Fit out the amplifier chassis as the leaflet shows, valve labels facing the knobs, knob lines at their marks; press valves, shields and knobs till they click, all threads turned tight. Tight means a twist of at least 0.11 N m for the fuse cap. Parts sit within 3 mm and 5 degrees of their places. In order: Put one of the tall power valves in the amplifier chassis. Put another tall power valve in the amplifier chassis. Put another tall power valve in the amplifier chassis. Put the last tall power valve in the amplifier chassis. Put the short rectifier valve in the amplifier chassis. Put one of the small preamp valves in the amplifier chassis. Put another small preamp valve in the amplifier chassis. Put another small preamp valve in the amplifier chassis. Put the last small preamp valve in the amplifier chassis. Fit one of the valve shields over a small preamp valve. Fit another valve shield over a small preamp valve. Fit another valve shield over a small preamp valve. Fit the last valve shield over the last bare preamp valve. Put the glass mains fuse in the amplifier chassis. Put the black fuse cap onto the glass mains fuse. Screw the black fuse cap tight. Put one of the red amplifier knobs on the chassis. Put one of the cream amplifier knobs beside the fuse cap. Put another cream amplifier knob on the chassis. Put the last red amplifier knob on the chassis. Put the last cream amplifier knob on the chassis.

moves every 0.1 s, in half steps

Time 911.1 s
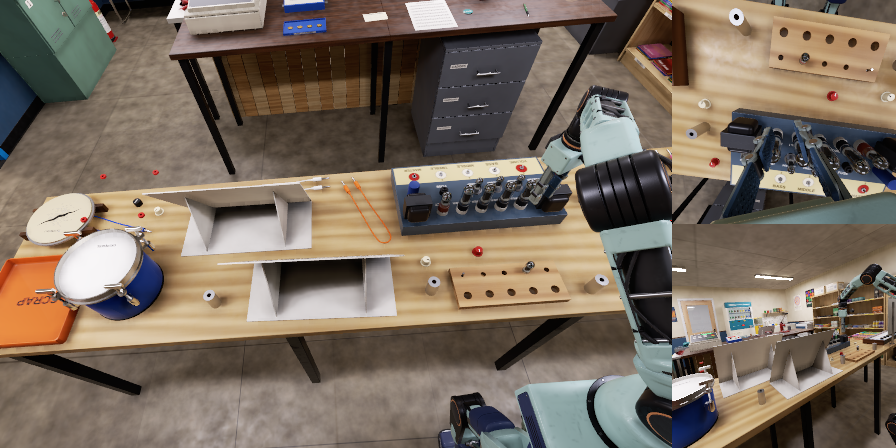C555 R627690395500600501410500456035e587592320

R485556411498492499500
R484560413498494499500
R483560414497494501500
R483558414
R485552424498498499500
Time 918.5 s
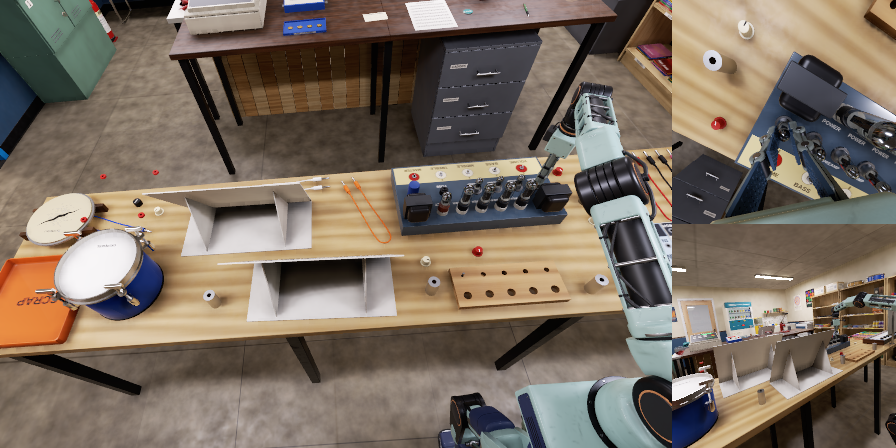C555 R649711433500600500432500427019e616628353

R499502502500500500500
hold
hold
hold
R498502499500500500513
hold
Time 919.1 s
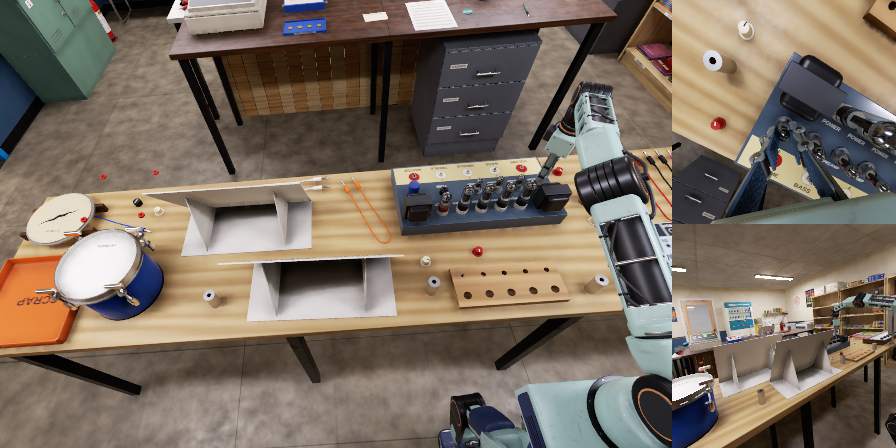C555 R649711434500600500432500427019e617628353

hold
hold
hold
hold
hold
R500484500
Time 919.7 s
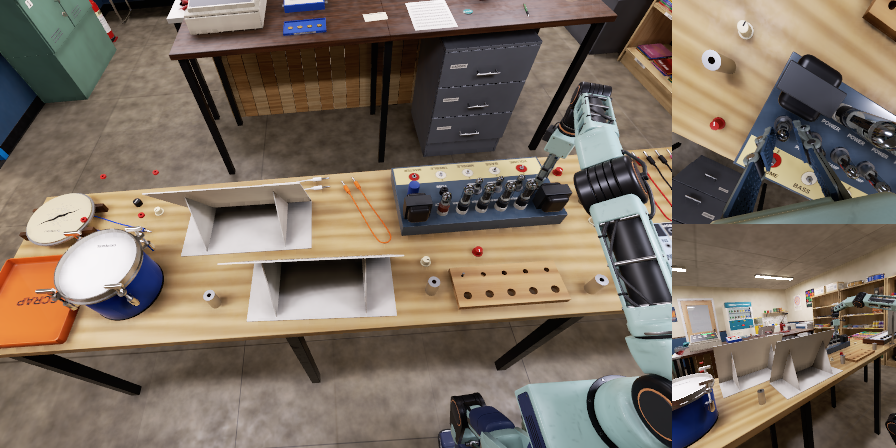C555 R648711433500600500432500427032e616628352

R502466501500496500500
R511446505500476500500
R520436509500454500500
R536446508500434500500
R547466503498422499515
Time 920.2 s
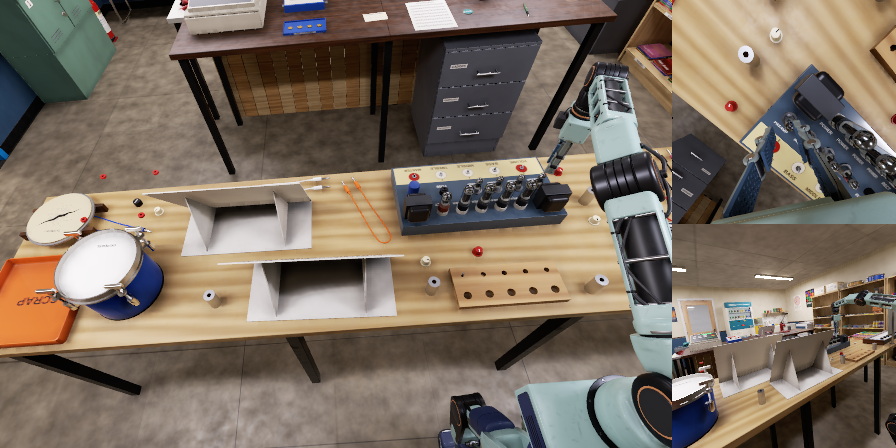C555 R652698435500600500457500410032e623625352

R557484496498416499500
R558494490498416499500
R561502485500416500500
R561510483500418500500
R560520482498416499500
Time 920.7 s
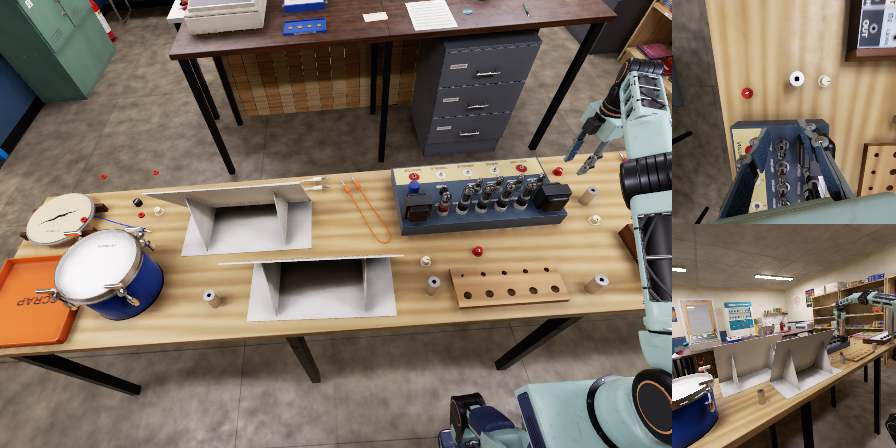C555 R668697432500600500534500406047e633623351

R555528482498416499500e524506500
R552534483498416499500
R550538484499416497500
R545542484498416499500
R538540485498418499500
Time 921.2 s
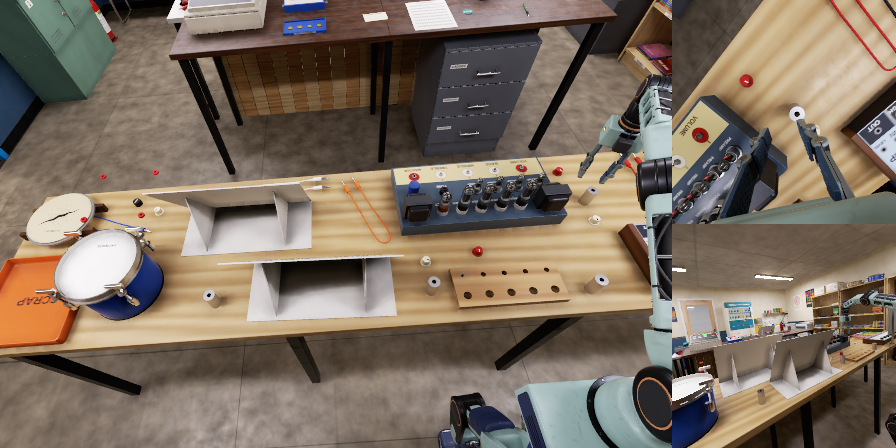C555 R682706427500600500591500459047e641625351

R530534488500424500500
R520522492500436500500
R511510496501462498500
hold
hold
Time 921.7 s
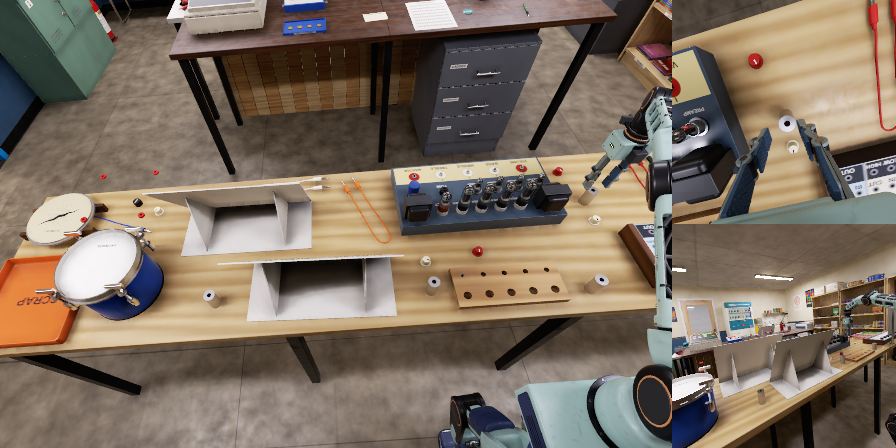C555 R687711425500600500600500503047e644625350

hold
hold
R504512502
R508526502
R508544502
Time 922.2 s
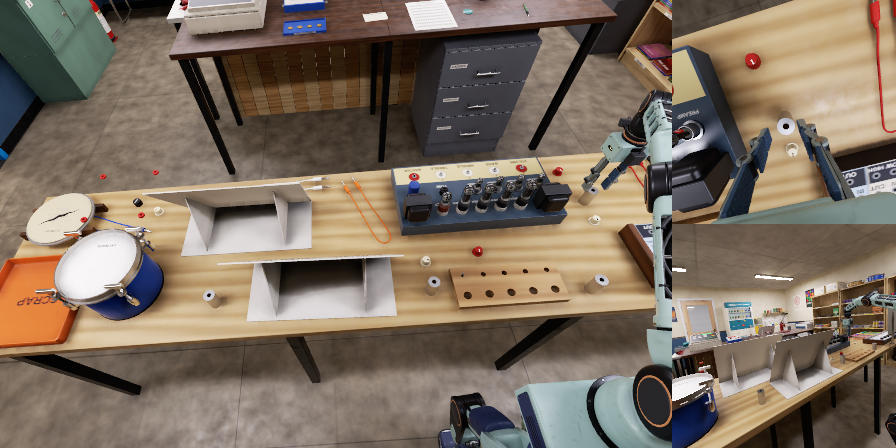C555 R688715426500600500600500503047e645627350

R506552501
R504546502
R502532501
R500516500
hold
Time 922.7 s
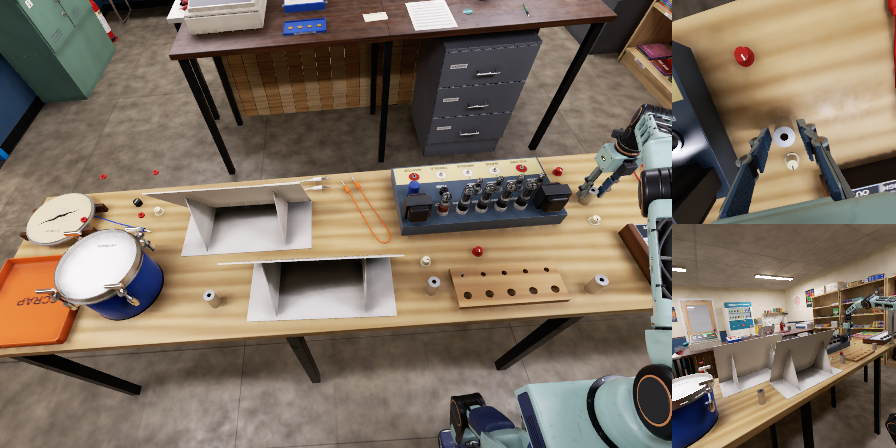C555 R689724426500600500600500503047e646632352

hold
R500500500500498500475
hold
hold
hold
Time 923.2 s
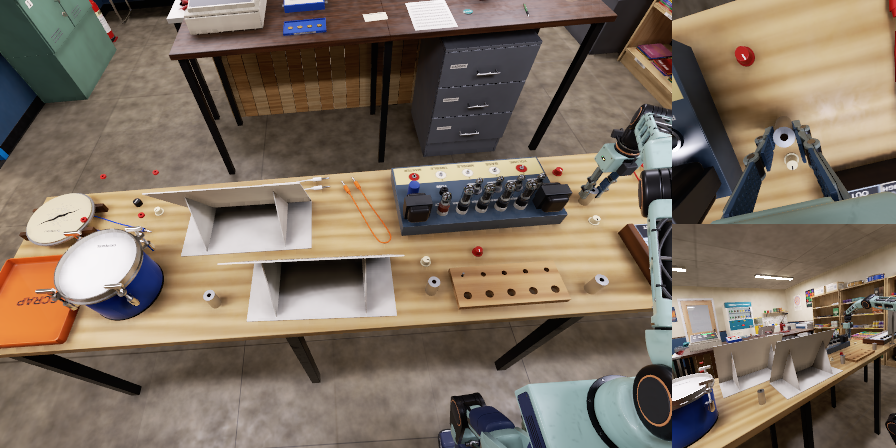C555 R689724426500600500600500504031e646632352

hold
hold
hold
hold
R497484501
R489464504
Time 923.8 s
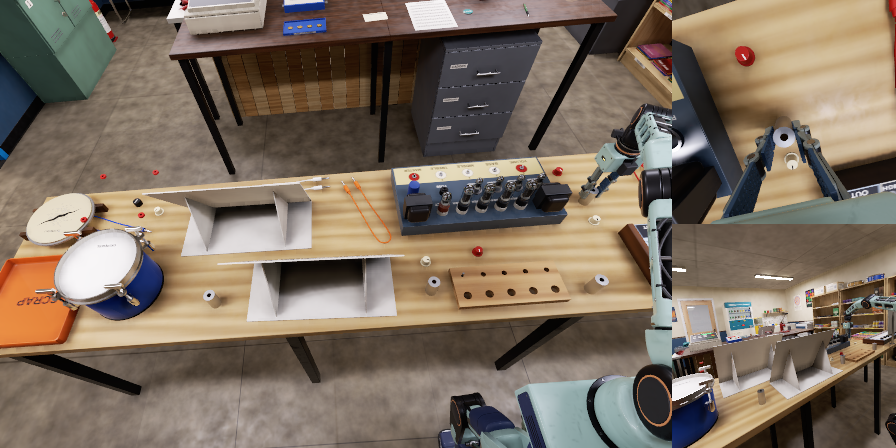C555 R688723426500600500600500504031e646631351

R466442510
R443430517
R427426523
R420426524
R418426523
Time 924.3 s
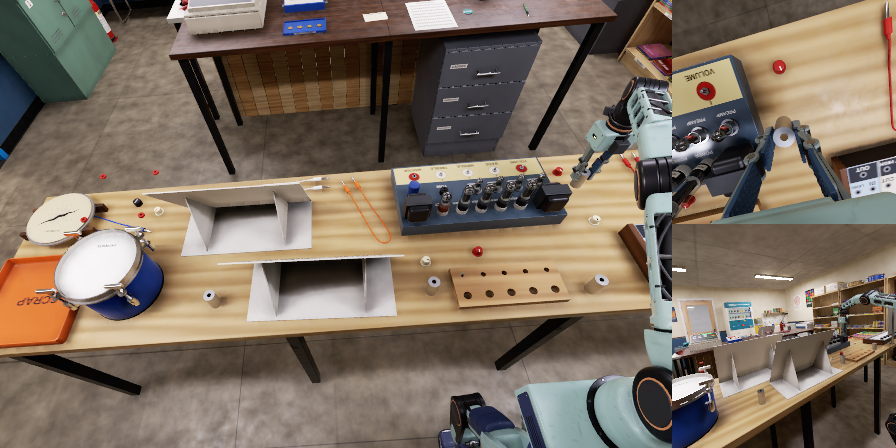C555 R673705431501600500600499504031e638623350

R417428520e462488500
R412444513e454484498
R408466507e449480496
R428492503
R455508501
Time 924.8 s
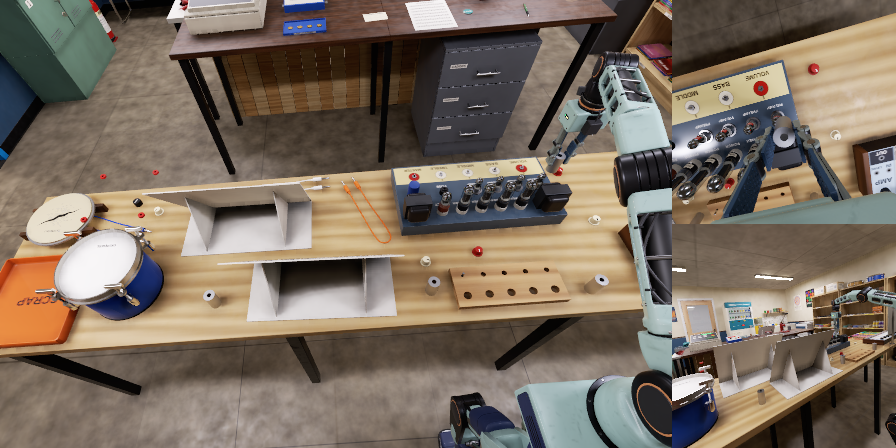C555 R651693434501600500600499504031e625619349

R482512500
hold
R500500500
hold
hold
hold
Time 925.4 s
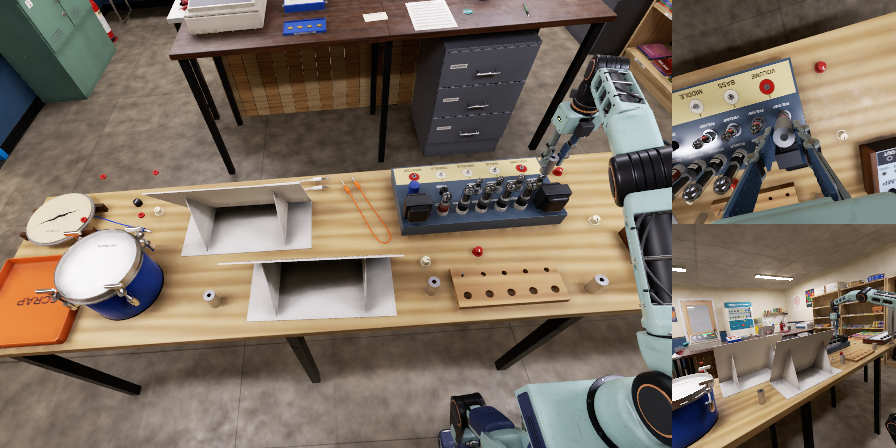C555 R648694434500600500600500504031e624618349

R501510498
R499522497
R498534499
R498538499
R499536497
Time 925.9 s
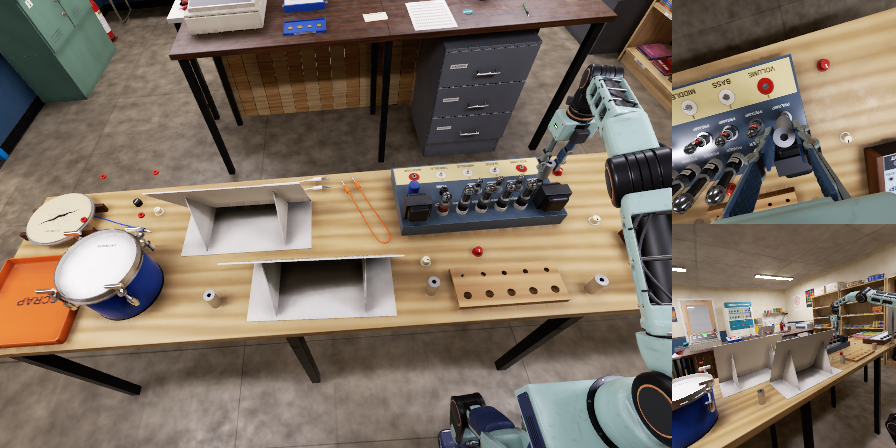C555 R648700434500600500600500504031e623619350

R500526500
R500514500
hold
hold
hold
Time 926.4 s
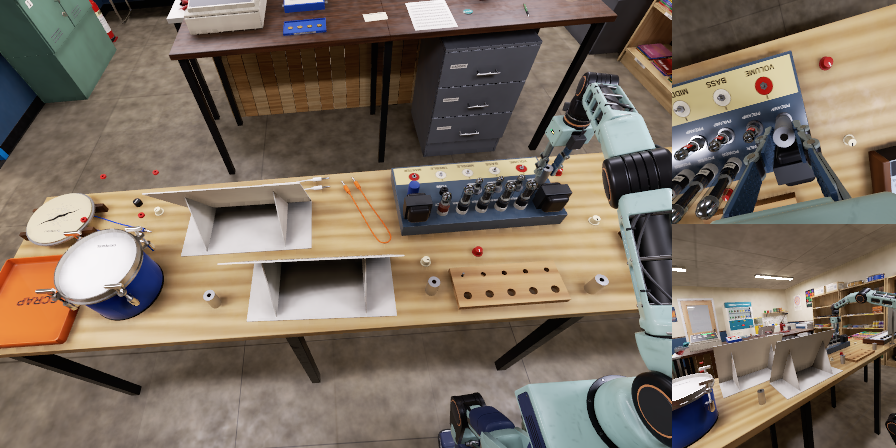C555 R648704433500600500600500504031e623620350

hold
R500502500
R498504499
R498508499
R499510502
R500512500
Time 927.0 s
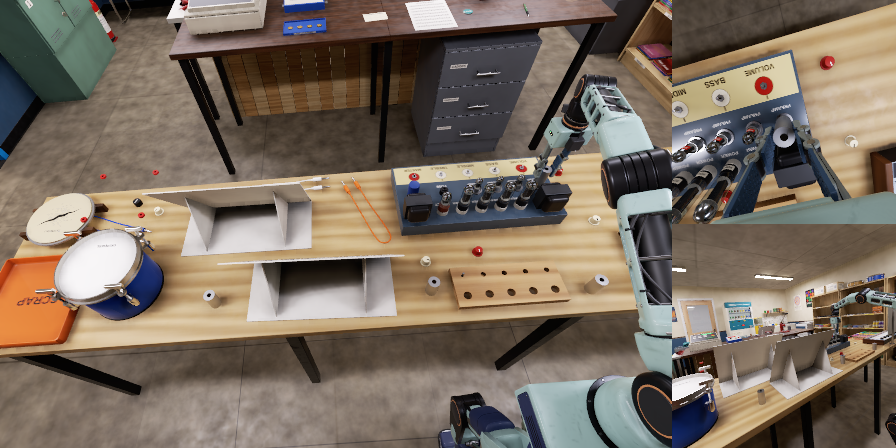C555 R648706434500600500600500504031e623621350

R500510500
R498512499
R498512499
R498512499
R498510499
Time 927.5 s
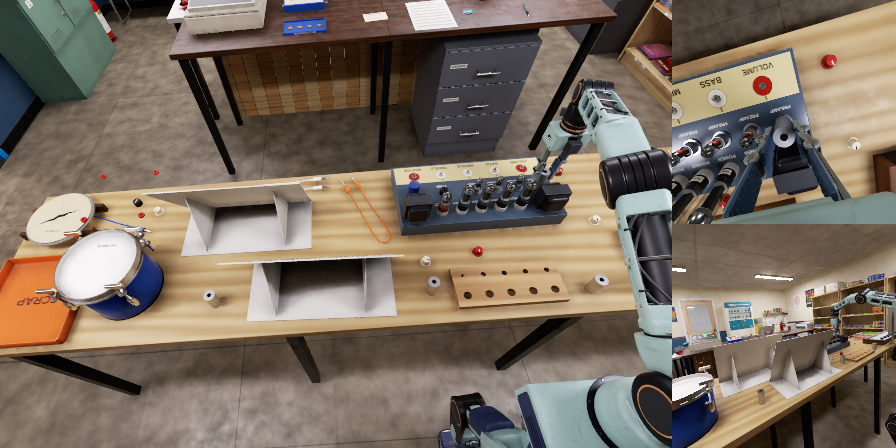C555 R648709433501600500600499504031e622621351

R498512499
R497514501
R497520501
R497524501
R498528499
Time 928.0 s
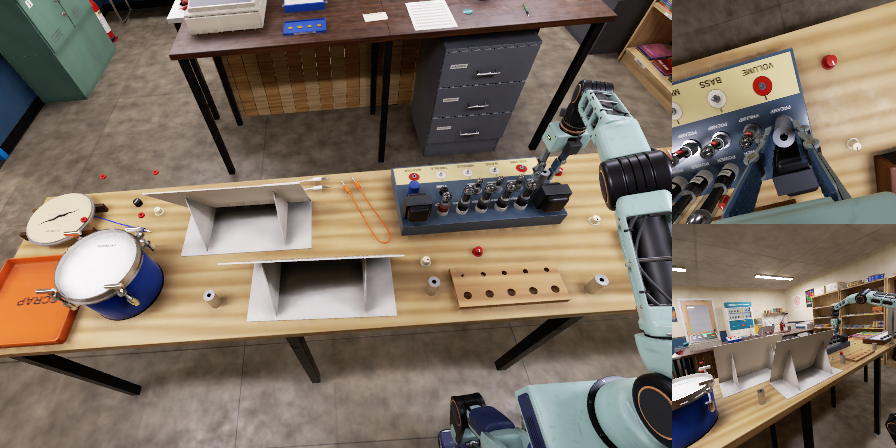C555 R648709433501600501600499504031e622622351

R501504503500500500500
R499500502497500501500
hold
hold
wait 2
R497500501500500500514
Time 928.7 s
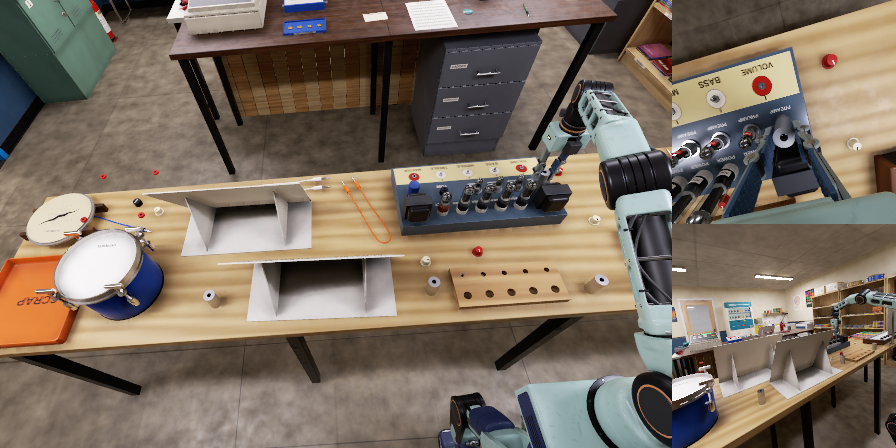C555 R648709433500600500600500504031e623622351

R498500499
hold
hold
hold
hold
R500500500
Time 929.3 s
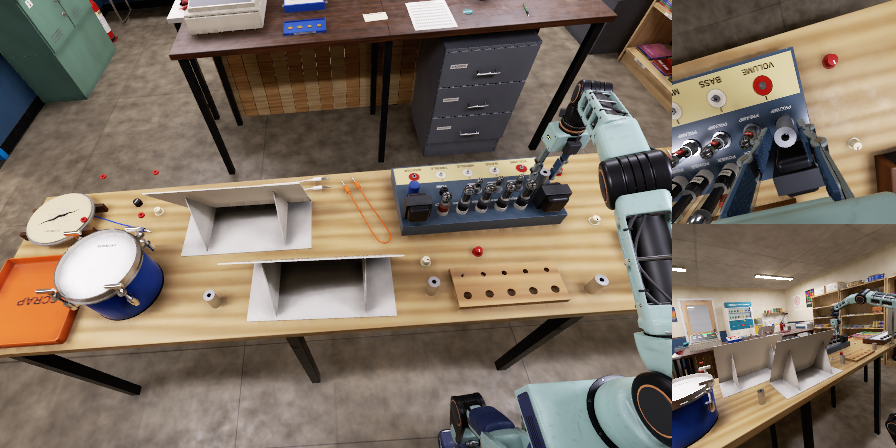C555 R648709433500600500600500504045e623622351

hold
hold
R500484500
R501466498
R503444490
R504434478
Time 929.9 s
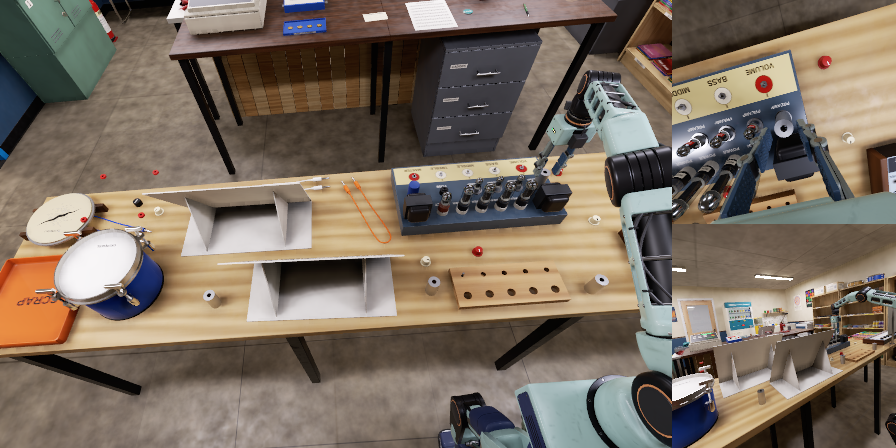C555 R648701432500600500600500504045e623618349

R510444447
R516464417
R518484398499502502500
R518500393499502502503
R518512393e484434441
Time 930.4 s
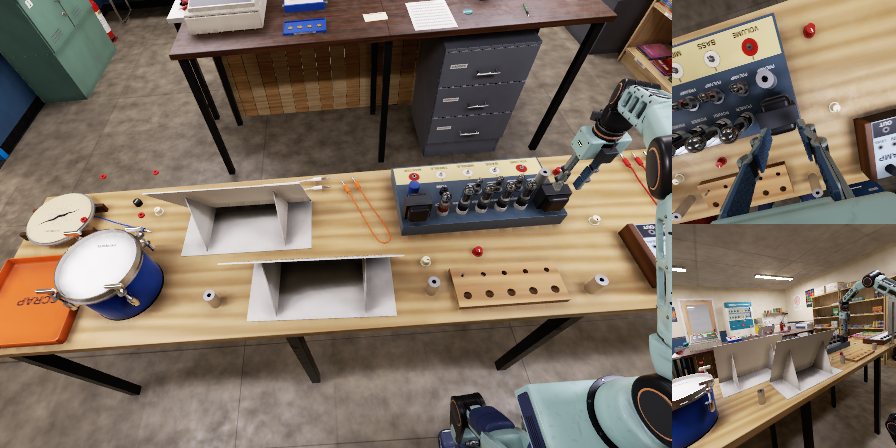C555 R652695408499600501600501503048e618595334

R519518391
R517524395
R520528394
R520530394
R516532397
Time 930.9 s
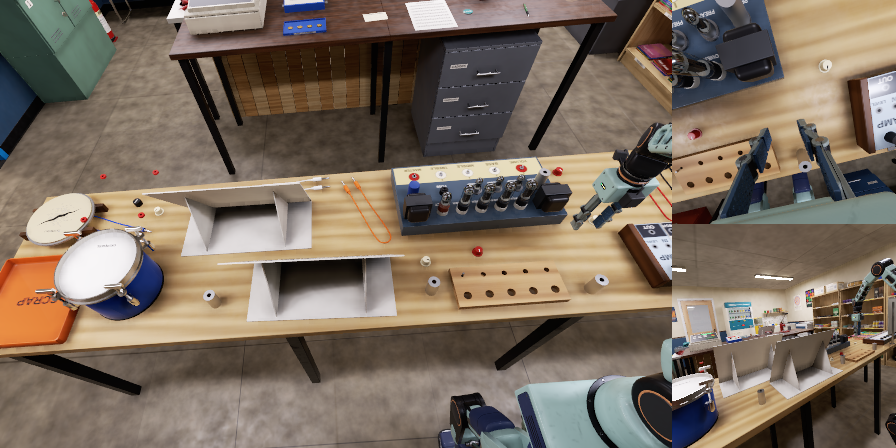C555 R657702379500600501600500503048e618581319

R518534398
R518532398
R518532398e510480465
R517530404e509484471
R511522430
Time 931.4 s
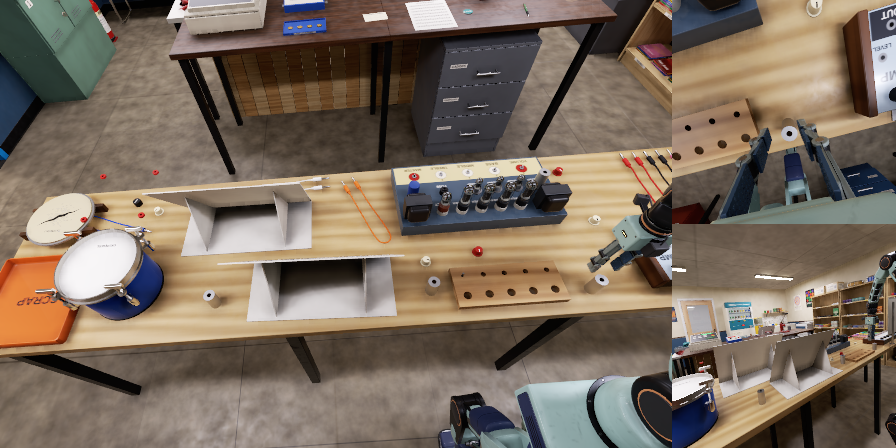C555 R661710352500600501600500503048e622575309

R507514457
R503508479
hold
hold
hold
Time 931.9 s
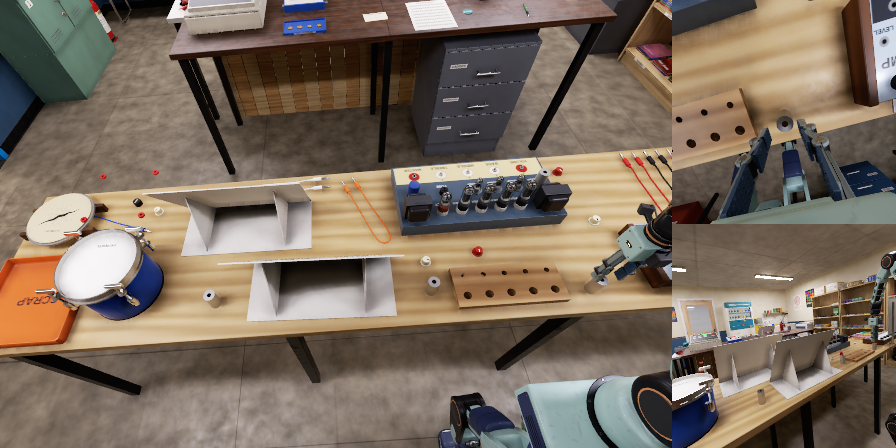C555 R662711349500600500600500503048e623574307

hold
R502510501
R502524501
R502542501
R502550501
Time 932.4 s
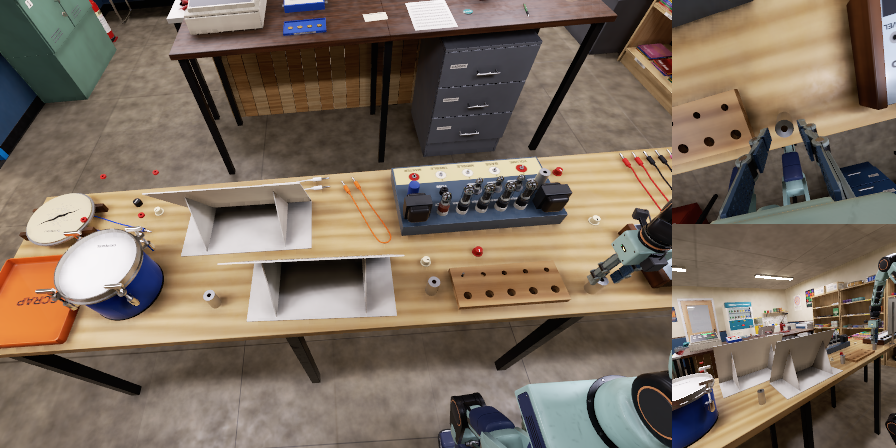C555 R662718349500600500600500503048e624576311

R502544501
R502530501
R500516500
hold
hold
R500498500500498500474
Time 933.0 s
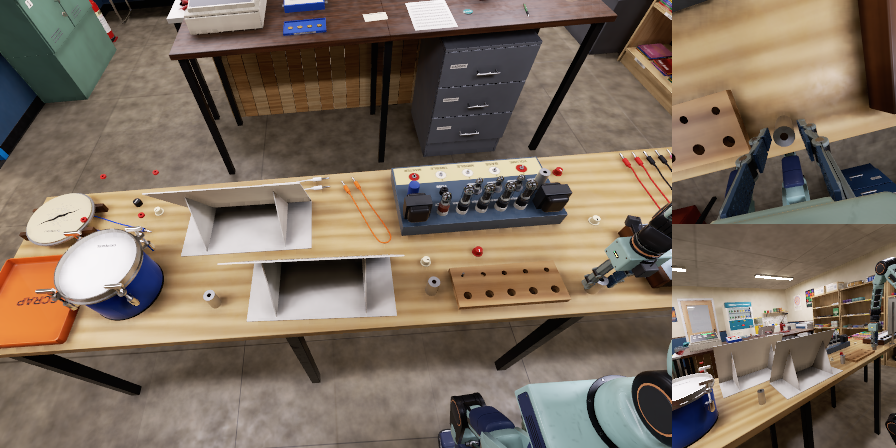C555 R662724349500600500600500503048e627580317

hold
hold
hold
hold
hold
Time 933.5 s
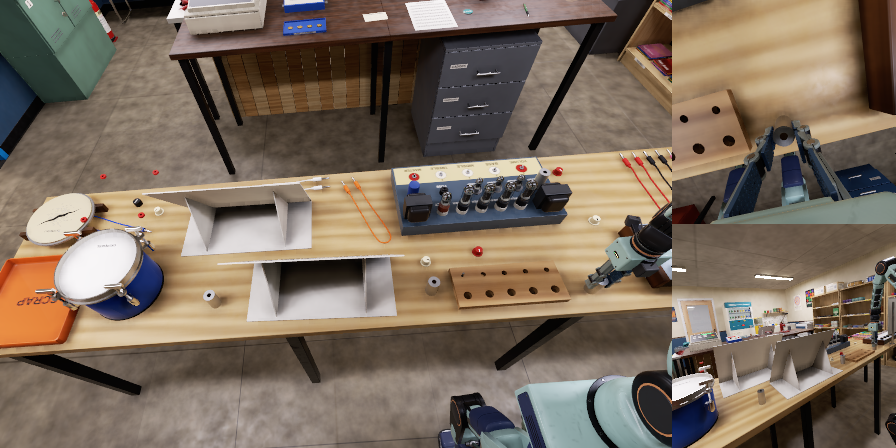C555 R662723349500600500600500504030e627580317

hold
hold
R499484502
R498464508
R491438533
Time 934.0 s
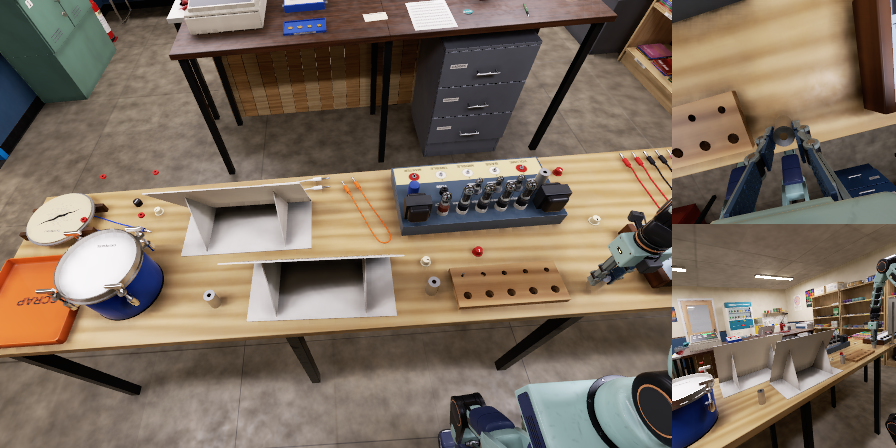C555 R662718350500600500600500504030e626578314

R481422562
R474418583
R470420601
R467426611e470514521
R466436612
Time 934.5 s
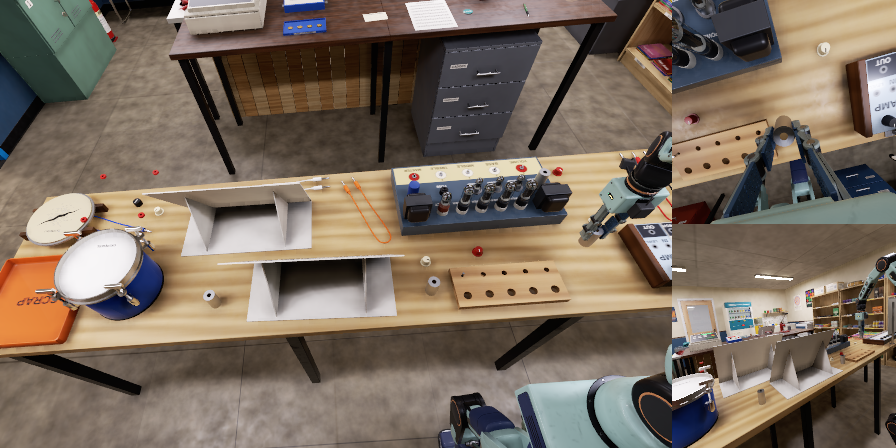C555 R655697375500600499600500504030e618577312

R464444618
R465454620
R462460626
R458470624
R454480624503502499500
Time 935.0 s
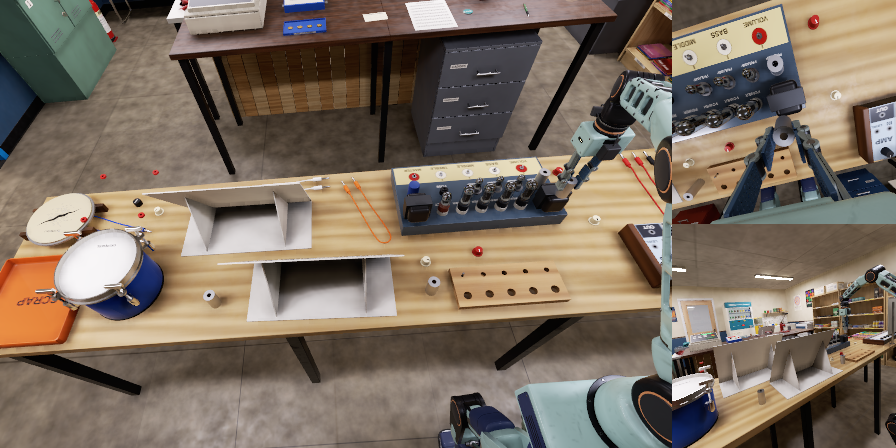C555 R645685408500600499600500504030e614589328

R449494624
R446520612
R448542595
R461544563504498502500
R475534534
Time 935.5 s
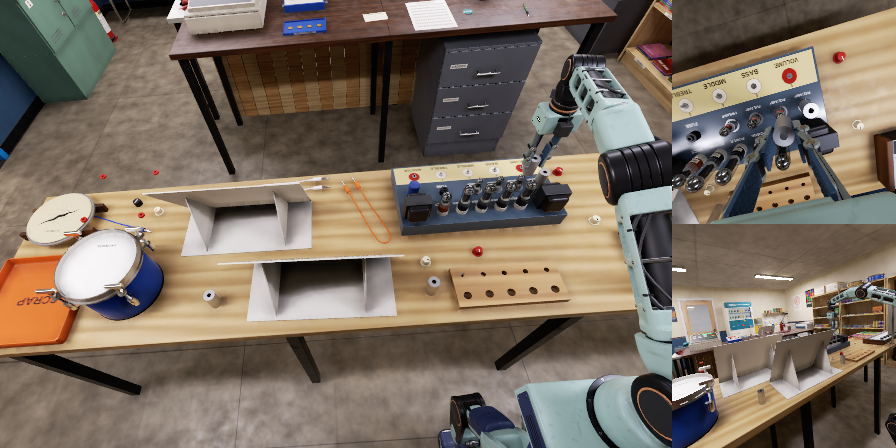C555 R633692432501600499600499504030e615612346

R489518515
R496508505
hold
hold
hold
R501510498
